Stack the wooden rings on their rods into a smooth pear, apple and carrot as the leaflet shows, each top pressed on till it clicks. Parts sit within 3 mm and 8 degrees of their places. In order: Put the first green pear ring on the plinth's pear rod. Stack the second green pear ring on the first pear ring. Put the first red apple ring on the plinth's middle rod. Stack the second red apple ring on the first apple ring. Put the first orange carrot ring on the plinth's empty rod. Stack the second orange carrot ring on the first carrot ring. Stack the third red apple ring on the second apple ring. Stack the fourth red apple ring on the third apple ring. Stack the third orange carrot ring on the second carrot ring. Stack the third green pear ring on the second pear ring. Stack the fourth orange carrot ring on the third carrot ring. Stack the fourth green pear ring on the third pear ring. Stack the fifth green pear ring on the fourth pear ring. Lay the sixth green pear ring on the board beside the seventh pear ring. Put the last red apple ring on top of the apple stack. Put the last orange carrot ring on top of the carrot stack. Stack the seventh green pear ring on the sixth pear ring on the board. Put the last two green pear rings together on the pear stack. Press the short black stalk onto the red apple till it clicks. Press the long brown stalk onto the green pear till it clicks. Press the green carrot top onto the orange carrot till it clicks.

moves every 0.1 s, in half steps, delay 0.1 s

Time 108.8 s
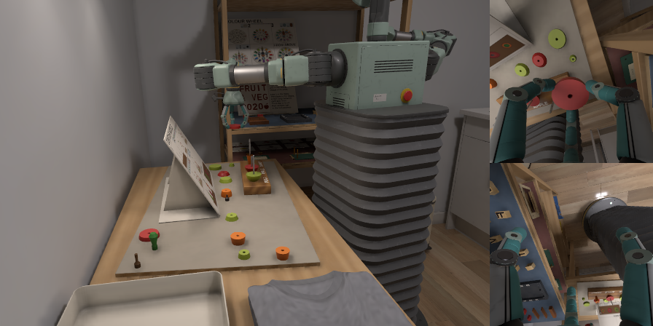C518 R644549649500600500448500415142t500418647i571541647m429541647e713501644 L487580625500600500478500598054t500533646i531482646m469482646e466524557

L628496531
L628496531
L627498530
L611498525
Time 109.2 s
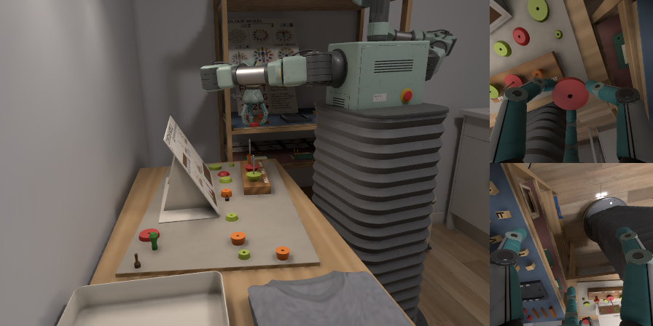C518 R644549649500600500448500415142t500418647i571541647m429541647e713501644 L508580630500600500478500598054t500533646i531482646m469482646e471526571

L591498520
L556496513
L527496505
hold
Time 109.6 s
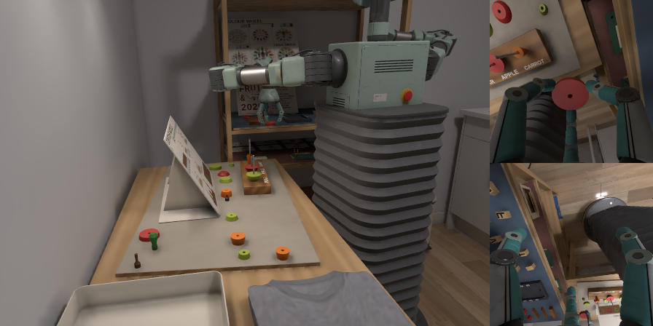C518 R644549650500600500448500415142t500418647i571541647m429541647e713501644 L525580635500600500478500598054t500533646i531482646m469482646e477528583

hold
hold
hold
hold
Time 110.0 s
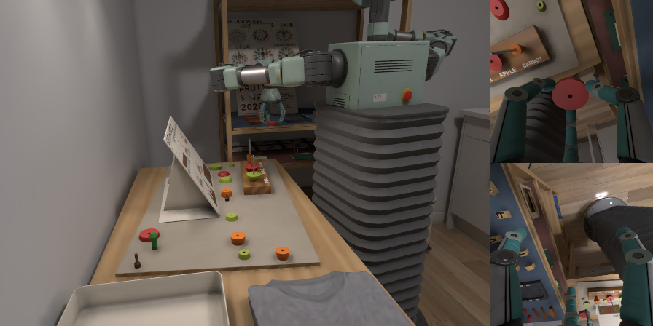C518 R644549649500600500448500415142t500418647i571541647m429541647e713501644 L526580635500600500478500598054t500533646i531482646m469482646e477528584

hold
L499498497
L498500496
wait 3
B499500501
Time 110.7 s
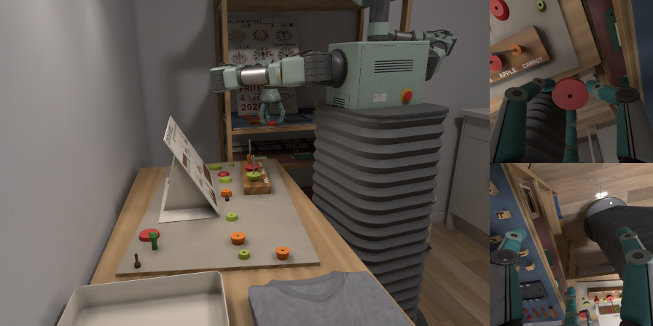C518 R644549649500600500448500415142t500418647i571541647m429541647e713501644 L525580635500600500478500598054t500533646i531482646m469482646e477528584

B496500509
B489500525
L500496496502500501500 B482500542
L499494490 B475499555
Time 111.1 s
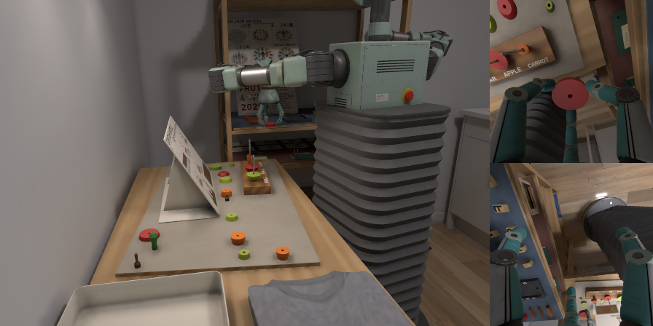C518 R640549649500600500452500412142t500418647i571541647m429541647e711501645 L522581628500600499473501596054t500533646i531482646m469482646e476528577

B471499563
B470499566
B472499564
B475499556
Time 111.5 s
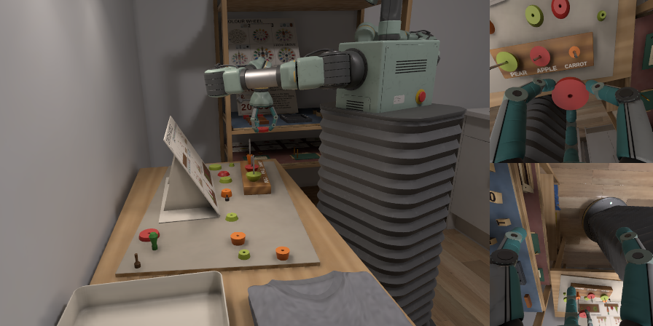C518 R625548640500600501470501405142t500418647i571541647m429541647e696501651 L513580597500600501456500590054t500533646i531482646m469482646e477528542

B481499543
B488499527
hold
Li489507497m510507497
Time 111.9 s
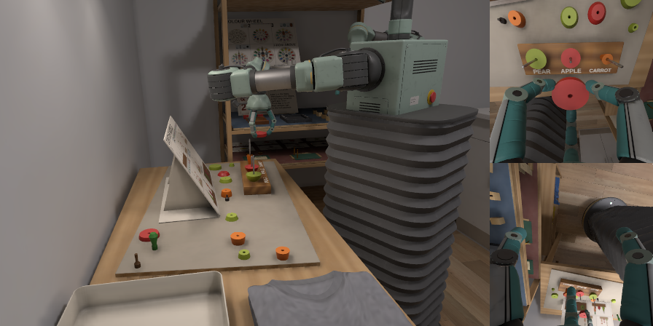C518 R617549635500600500481500402142t500418647i571541647m429541647e684501653 L510580580500600500446500584054t500533646i531482646m469482646e482528517

hold
hold
hold
L500510493
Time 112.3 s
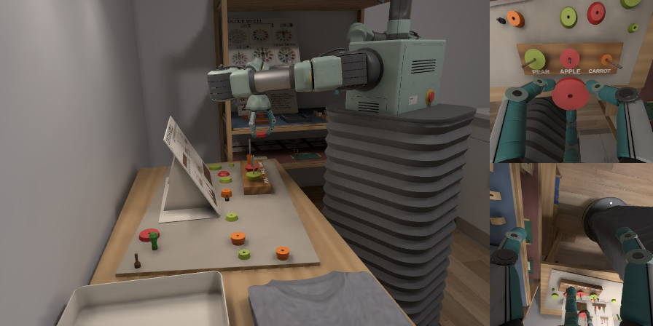C518 R617549636500600500480500402142t500418647i571541647m429541647e684501654 L510580581500600500446500584054t500533646i531482646m469483646e483528516

L496528495
L495552497
L496566500
L497564498500498500500
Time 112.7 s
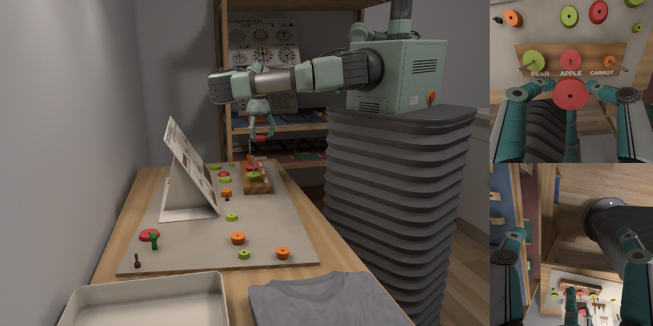C518 R618549635500600500480500402142t500418647i571541647m429541647e684501653 L510586581500600500446500584054t500533646i531482646m469483646e483530516

L499554497
L502532497
hold
hold
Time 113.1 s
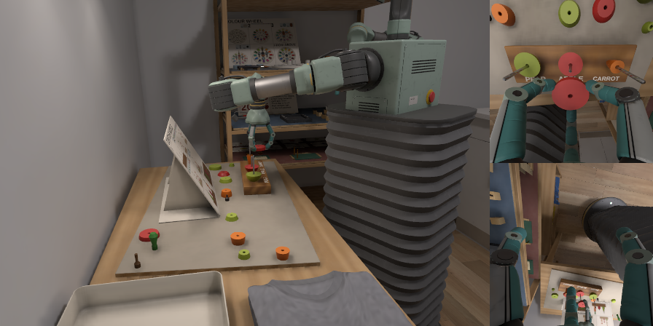C518 R617549635500600500480500402142t500418647i571541647m429541647e684501653 L509594581500600500446500584054t500533646i531482646m469483646e483536515

R501498498 L501500498
hold
hold
hold
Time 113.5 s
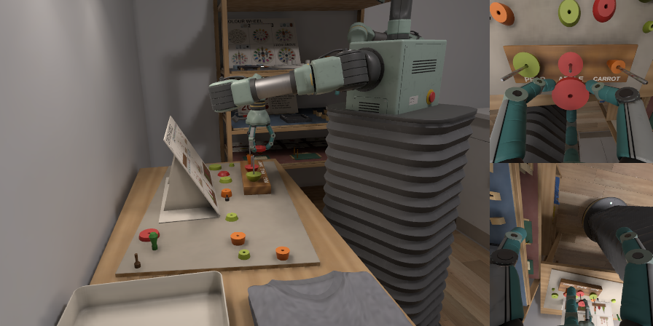C518 R617549635500600500480500402142t500418647i571541647m429541647e684501653 L509595581500600500446500584054t500533646i531482646m469483646e483536515

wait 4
L488504497
L474512496
L464520494
L461522495
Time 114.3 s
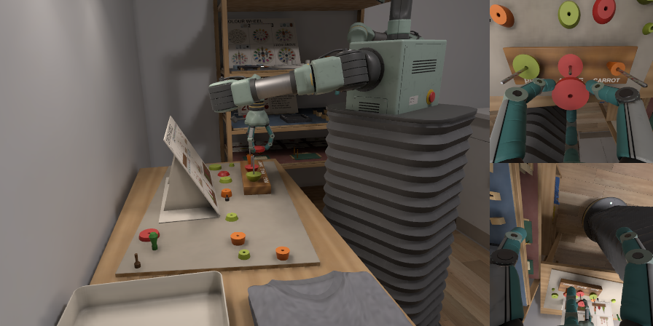C518 R617549635500600500480500402142t500418647i571541647m429541647e684501653 L508596581500600500446500584054t500533646i531482646m469483646e483536514

L472520497
L485516498
L497514498
L499514497
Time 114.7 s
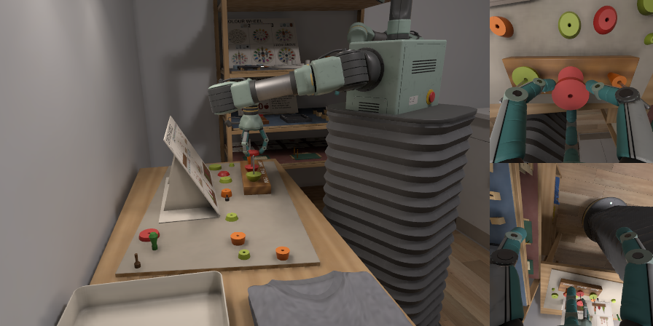C518 R617549635500600500480500402142t500418647i571541647m429541647e684501653 L503599580500600500446500584054t500533646i531482646m469483646e483538512

L501516498
L501520498
L501528498m511505497
L501534498
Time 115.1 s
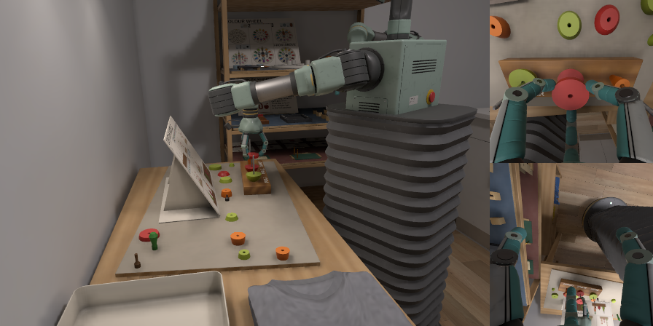C518 R617549635500600500480500402142t500418647i571541647m429541647e684501653 L502602580500600500446500584054t500533646i531482646m469483646e484539512

L501540498
L501540498
L502532497
L502518497t500493498i492505498m508505498
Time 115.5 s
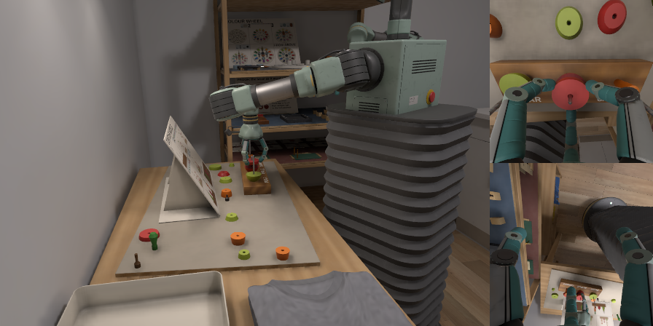C518 R617549635500600500480500402142t500418647i571541647m429541647e684501653 L502609580500600500446500584054t500533646i531482646m469482646e484543512

Lt500498499i497502499m503502499
L501502498t500501500i501500500m499500500
Lt500502500i502499500m498499500
Lt500503500i503498500m497498500
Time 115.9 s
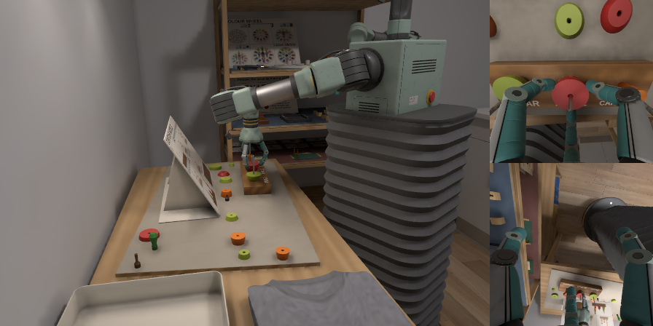C518 R617549635500600500480500402142t500418647i571541647m429541647e684501653 L502612580500600500446500584056t500534646i532482647m469482646e485544512

Lt500504500i503498500m496498500
Lt500505500i503498500m497498500
Li501499500
hold
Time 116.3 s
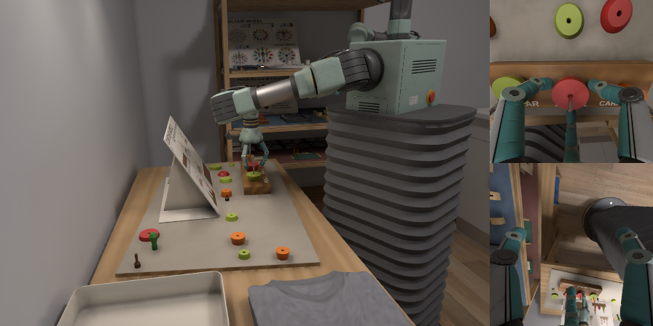C518 R617549635500600500480500402142t500418647i571541647m429541647e684501653 L502612580500600500446500584063t500539646i535480647m465480646e485545512

hold
hold
L501488498
L501476498
L501446498
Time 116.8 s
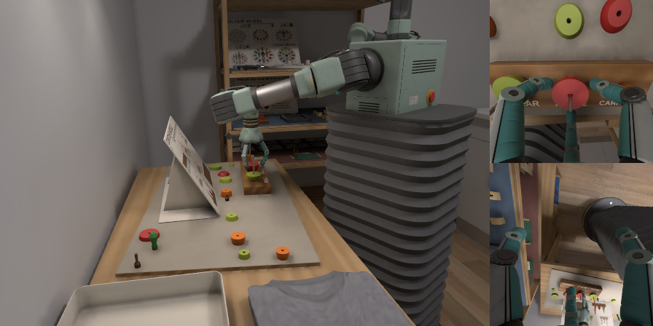C518 R617549635500600500480500402142t500418647i571541647m429541647e684501653 L502611580500600500446500584066t500540646i536480647m465479646e485544512

L501416498t500501500i501499500m499500500
L500386496
L497368493
L491358488t500501500
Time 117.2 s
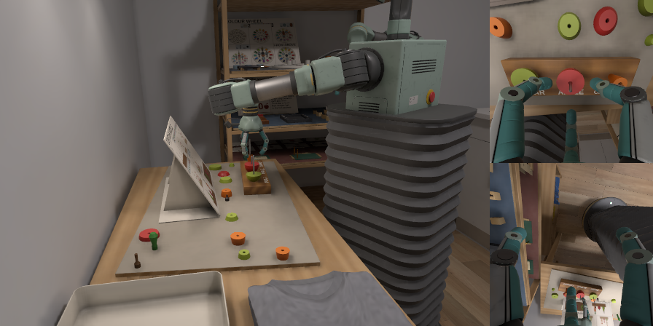C518 R617549635500600500480500402142t500418647i571541647m429541647e684501653 L502597580500600500446500584067t500541646i536479647m464479646e483538512

L483356482
L474358473
L463364464
L450374451
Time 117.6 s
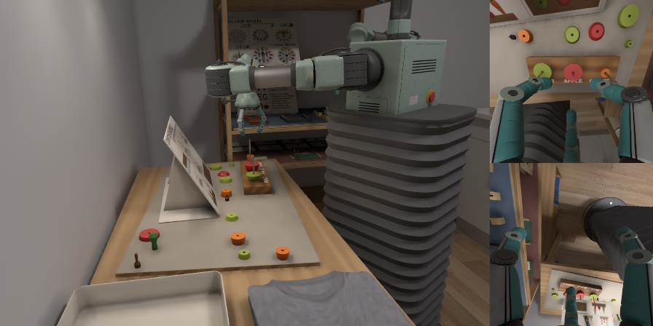C518 R617549635500600500480500402142t500418647i571541647m429541647e684501653 L499574577500600500446500584068t500542646i536479646m464479646e481524510

L436388440
L421410426
L411430416
L402454408
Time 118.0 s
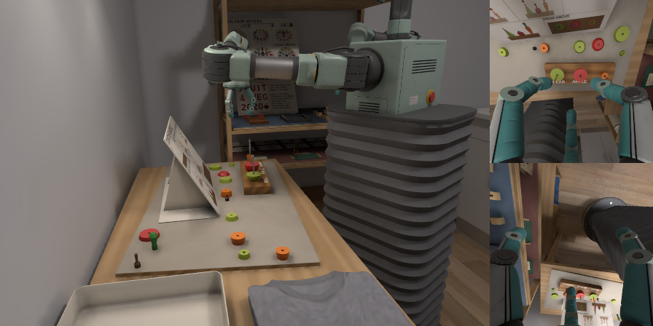C518 R617549635500600500480500402142t500418647i571541647m429541647e684501653 L488557567500600500446500584068t500542646i536479646m464479646e481512500

L398472403
L397488400
L399494397499502502500
L404498393499508502500
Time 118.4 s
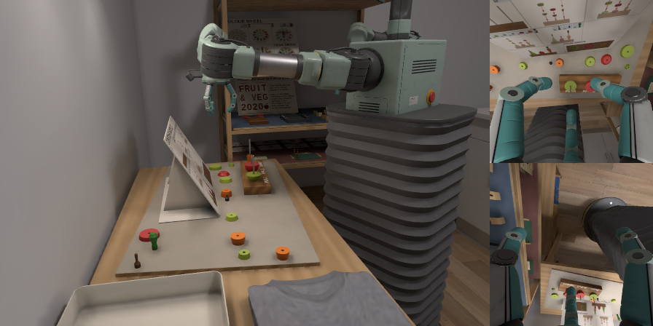C518 R617549635500600500480500402142t500418647i571541647m429541647e684501653 L471552552500600500446500584068t500542646i536479646m464479646e483509485

L409498388499514502500
L413498384499520502500
L418498380500522500500
L423496376500522500500
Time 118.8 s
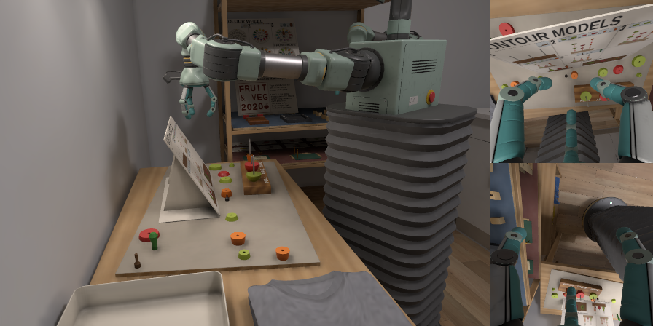C518 R617549635500600500480500402142t500418647i571541647m429541647e684501653 L455552533500600500453500588068t500542646i536479646m464479646e485509473

L430498373500522500500
L436498370499524502500
L443498367499524502500
L448502366499524502500
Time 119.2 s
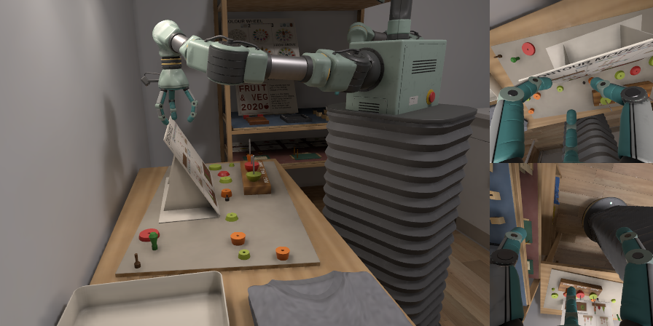C518 R617549635500600500480500402142t500418647i571541647m429541647e684501653 L443553513501600501464500593068t500542646i536479646m464479646e489511463

L453508366499524502500
L455526370499524502500
L458546376499524502500
L462572388499524502500
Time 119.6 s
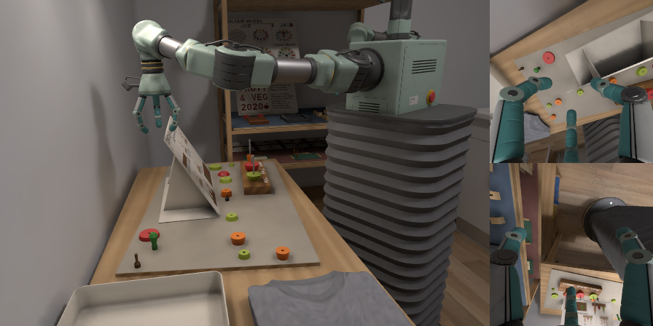C518 R617549635500600500480500402142t500418647i571541647m429541647e684501653 L434555491500600501477499597068t500542646i536479646m464479646e492513456

L470592402499524502500
L476608420499522502500
L482620437499522502500
L487628452499522502500
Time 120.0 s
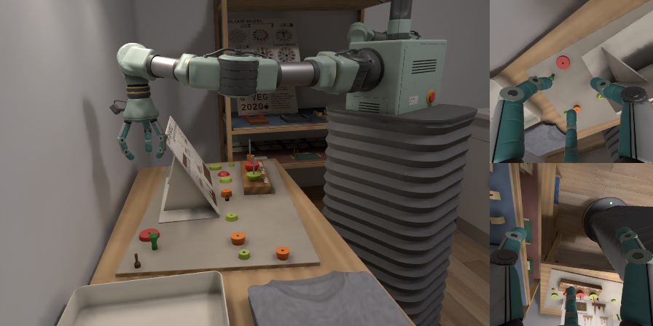C518 R617549635500600500480500402142t500418647i571541647m429541647e684502653 L429571475501600500491500600068t500542646i536479646m464479646e495518452

L491634464502522501500
L494636475502522501500
L497634482501522503500
L500616488501520503500
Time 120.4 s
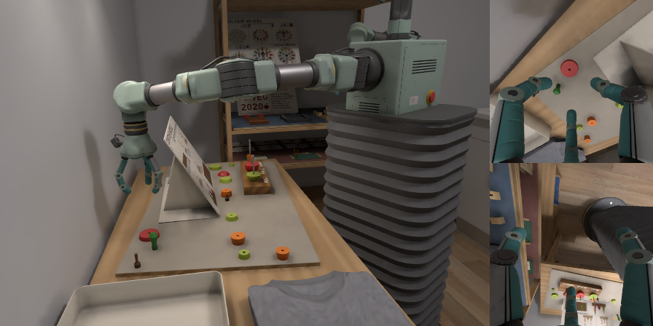C518 R617549635500600500480500402142t500418647i571541647m429541647e684502653 L427594469501600500504500600068t500542646i536479646m464479646e494521453

L501592494501516503500
L502554497
L503526499
hold
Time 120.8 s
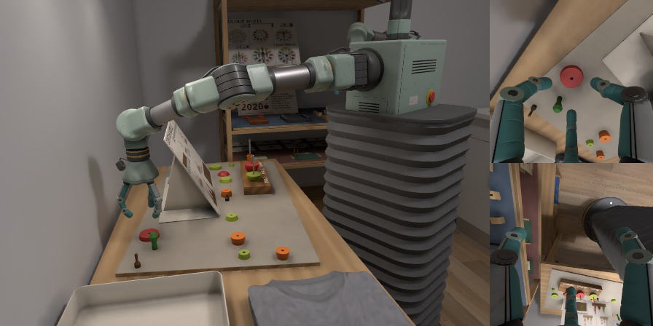C518 R617549635500600500480500402142t500418647i571541647m429541647e684502653 L426609468500600500512500599068t500542646i536479646m464479646e492524457

hold
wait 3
L504494500
hold
L504494500
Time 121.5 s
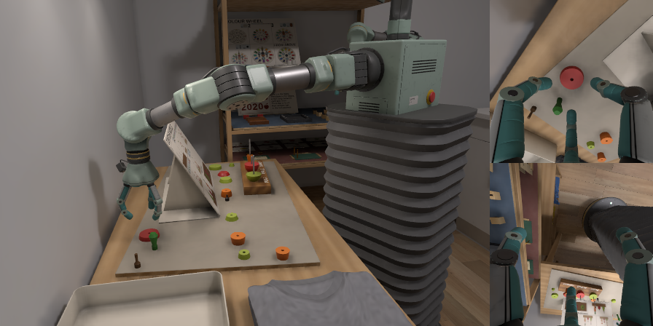C518 R617549635500600500480500402142t500418647i571541647m429541647e684502653 L426610468500600500512500599068t500542646i536479646m464479646e491525457

hold
hold
L504520500
L506544501
L506564501
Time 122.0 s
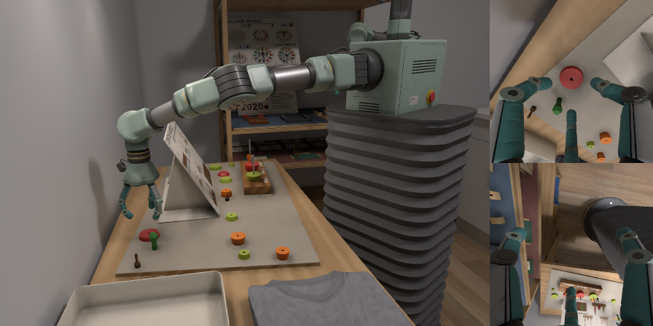C518 R617549635500600500480500402142t500418647i571541647m429541647e684502653 L426610468500600501512499599068t500542646i536479646m464479646e491525457

L504568500
L505560499
L505548499
L504532500
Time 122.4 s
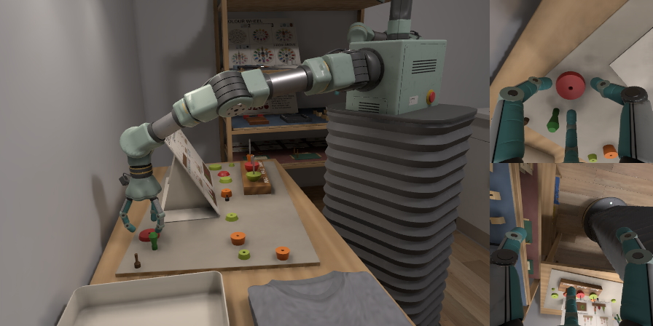C518 R617549635500600500480500402142t500418647i571541647m429541647e684502653 L427621468500600500512500599068t500542646i536479646m464479646e490530462

L503518499
hold
hold
L503498499
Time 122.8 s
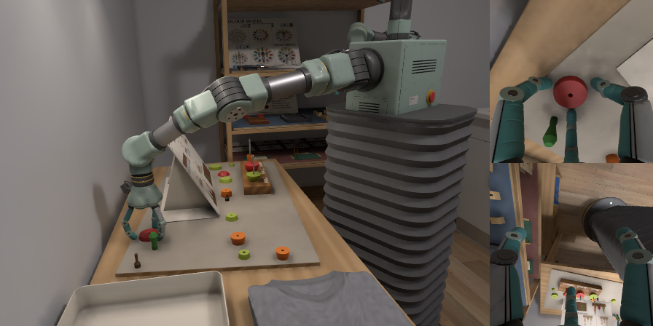C518 R617549635500600500480500402142t500418647i571541647m429541647e684502653 L427626468500600501512499599068t500542646i536479646m464479646e489533465

Lt500496500i497502500m503502500
Lt500495500i496503500m504502500
hold
Lt500495500i496502500m504502500
Lt500495500i496502500m504502500
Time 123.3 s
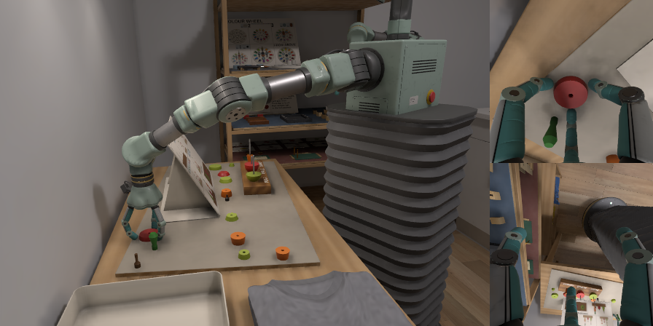C518 R617549635500600500480500402142t500418647i571541647m429541647e684501653 L427626468500600500512500599061t500538646i534480646m466481646e489533465

Li496502500m504502500
Lt500495500i496502500m504502500
Lt500495500i496502500m504502500
Lt500501500i496503500m499500500
Lt500498499i496503499m504502499
